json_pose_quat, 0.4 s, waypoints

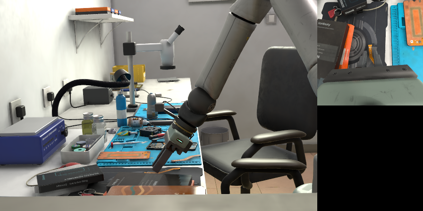R 435 -328 826, 58 6 -81, 10 -100 0, 18. Camera 344 693 1195, 8 -98 -19, -100 -7 -4
{"arm": {"position": [0.435, -0.328, 0.826], "rotation": [0.015, -0.951, -0.047, -0.307], "gripper": 0.018}}

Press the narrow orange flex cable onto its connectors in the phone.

{"arm": {"position": [0.436, -0.328, 0.817], "rotation": [0.015, -0.950, -0.047, -0.307]}}
